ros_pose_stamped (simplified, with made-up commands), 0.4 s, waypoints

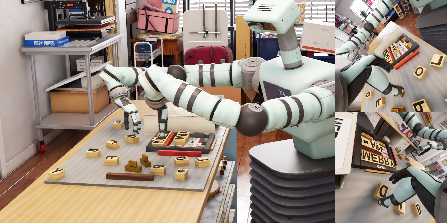R 608 -198 57, -1 1 -100, -26 97 1, 53, tips 13 6 105, 18 72 106, 3 72 106. L 580 75 121, 0 1 -100, 36 93 0, 53, tips 13 -6 105, 18 -72 105, 4 -72 105. Base. Camera 1062 1618 617, -30 -92 -26, -95 32 -3
right_pose: {position: {x: 0.6085, y: -0.1976, z: 0.0570}, orientation: {x: 0.131, y: -0.991, z: -0.005, w: 0.002}}
right_gripper: {position: 0.0535}
right_thumb: {thumb_x: 0.0129, thumb_y: 0.0062, thumb_z: 0.1049}
right_index: {index_x: 0.0176, index_y: 0.0721, index_z: 0.1057}
right_middle: {middle_x: 0.0031, middle_y: 0.0724, middle_z: 0.1055}
left_pose: {position: {x: 0.5803, y: 0.0751, z: 0.1213}, orientation: {x: -0.181, y: -0.984, z: -0.003, w: 0.002}}
left_gripper: {position: 0.0530}
left_thumb: {thumb_x: 0.0130, thumb_y: -0.0063, thumb_z: 0.1046}
left_index: {index_x: 0.0178, index_y: -0.0719, index_z: 0.1053}
left_middle: {middle_x: 0.0037, middle_y: -0.0719, middle_z: 0.1051}
base: {forward: 0.0000, left: 0.0000, turn_left: 0.000}

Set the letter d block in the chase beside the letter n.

right_pose: {position: {x: 0.6081, y: -0.1971, z: 0.0506}, orientation: {x: 0.234, y: -0.972, z: -0.001, w: 0.001}}
right_gripper: {position: 0.0537}
right_thumb: {thumb_x: 0.0131, thumb_y: 0.0062, thumb_z: 0.1049}
right_index: {index_x: 0.0176, index_y: 0.0723, index_z: 0.1057}
right_middle: {middle_x: 0.0031, middle_y: 0.0726, middle_z: 0.1055}
left_pose: {position: {x: 0.5799, y: 0.0754, z: 0.1215}, orientation: {x: -0.181, y: -0.984, z: -0.003, w: 0.002}}
left_gripper: {position: 0.0535}
left_thumb: {thumb_x: 0.0131, thumb_y: -0.0060, thumb_z: 0.1046}
left_index: {index_x: 0.0177, index_y: -0.0716, index_z: 0.1053}
left_middle: {middle_x: 0.0037, middle_y: -0.0728, middle_z: 0.1050}
base: {forward: 0.0001, left: 0.0001, turn_left: 0.000}
